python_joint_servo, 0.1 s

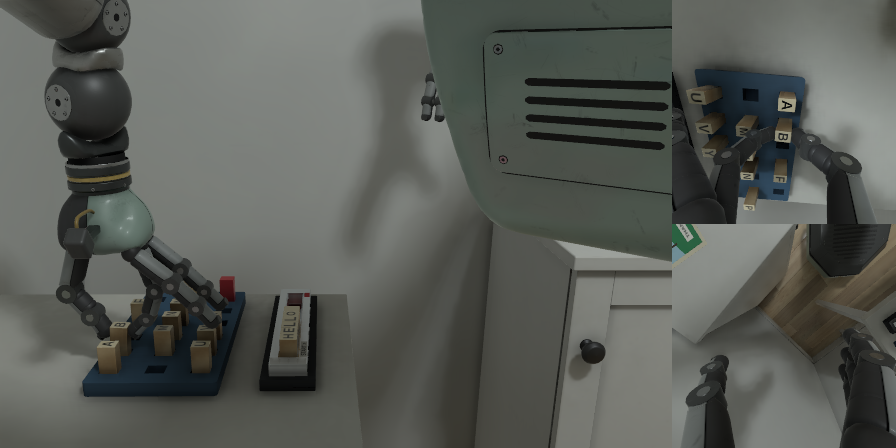R joints -7 122 7 113 -75 28 31, 413 -477 246, 0 0 -100, 0 100 0, 126, tips 0 -75 145, 23 74 147, 0 74 147, -23 74 147. L joints 102 21 -117 99 -65 9 26, 512 92 49, -2 -2 -100, 77 64 -3, 14, tips 0 16 144, 23 -103 128, 0 -15 147, -23 -103 129. Torso joints 703. Base. Camera -24 403 325, 59 -76 -27, -78 -62 1
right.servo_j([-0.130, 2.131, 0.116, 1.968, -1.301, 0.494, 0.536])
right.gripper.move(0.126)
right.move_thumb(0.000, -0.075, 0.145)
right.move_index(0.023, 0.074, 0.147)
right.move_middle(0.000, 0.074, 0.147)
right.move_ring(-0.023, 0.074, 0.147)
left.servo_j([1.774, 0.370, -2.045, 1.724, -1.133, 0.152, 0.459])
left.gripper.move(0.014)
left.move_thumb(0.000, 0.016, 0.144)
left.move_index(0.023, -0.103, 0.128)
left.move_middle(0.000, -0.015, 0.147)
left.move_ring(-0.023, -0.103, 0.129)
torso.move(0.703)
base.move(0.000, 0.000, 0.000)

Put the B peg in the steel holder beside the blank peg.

right.servo_j([-0.129, 2.130, 0.115, 1.968, -1.302, 0.493, 0.535])
left.servo_j([1.812, 0.367, -2.015, 1.742, -1.174, 0.194, 0.479])
left.gripper.move(0.000)
left.move_thumb(0.000, 0.011, 0.142)
left.move_middle(0.000, -0.007, 0.144)
left.move_ring(-0.023, -0.104, 0.129)
